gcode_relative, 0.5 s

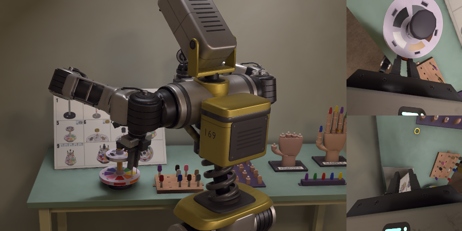R 500 -260 232, 0 0 -100, -98 20 0, 24. L 361 67 99, 17 4 -99, 26 -97 0, 16. Base. Camera -931 851 774, 76 -57 -31, -59 -81 3

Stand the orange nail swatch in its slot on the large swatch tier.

T2 G91 G1 X0.0 Y0.1 Z-11.0 A0.1 B-0.5 C0.1 S13.8
